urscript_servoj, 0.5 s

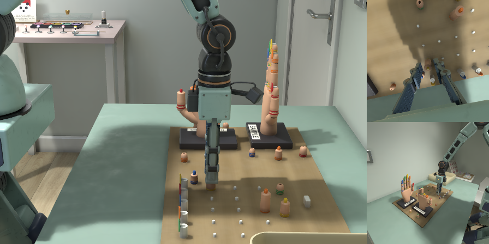R joints -9 34 2 118 -2 28 8, 443 79 56, -1 0 -100, 7 -100 0, 33. Torso joints 354. Base. Camera 456 -952 546, -6 93 -35, 100 7 0
servoj([-0.1556, 0.5878, 0.0351, 2.0668, -0.0325, 0.4942, 0.1401])
rq_move(194)
set_torso([0.354])
set_base([0.000, 0.000, 0.0000])

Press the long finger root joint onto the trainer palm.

servoj([-0.1604, 0.6353, 0.0306, 2.0718, -0.0356, 0.4330, 0.1437])
rq_move(253)
set_base([0.000, 0.000, -0.0001])
